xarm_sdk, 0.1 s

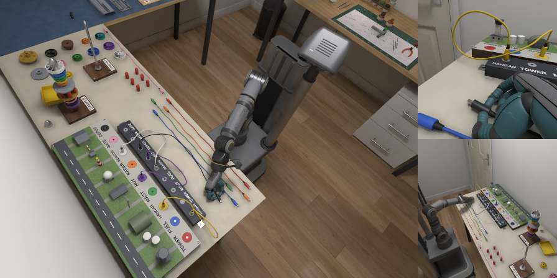R 448 250 -2, 5 64 -76, 100 -7 0, 2, tips 15 27 90, 15 48 91, 5 37 56. Base. Camera 805 411 987, -43 -33 -84, -75 65 13
arm.set_servo_cartesian([448.5, 249.8, -1.9, 179.6, -40.1, 86.0])
arm.set_gripper_position(24)
arm.move_thumb(15.2, 27.4, 89.8)
arm.move_index(15.4, 48.0, 91.1)
arm.move_middle(5.2, 36.5, 56.0)
base.move(0.0, 0.0, 0.0)

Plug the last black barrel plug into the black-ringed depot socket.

arm.set_servo_cartesian([448.1, 249.6, 1.0, 179.9, -40.0, 85.8])
arm.set_gripper_position(6)
arm.move_thumb(15.2, 32.9, 87.8)
arm.move_index(16.1, 43.3, 88.9)
arm.move_middle(5.1, 36.5, 55.0)
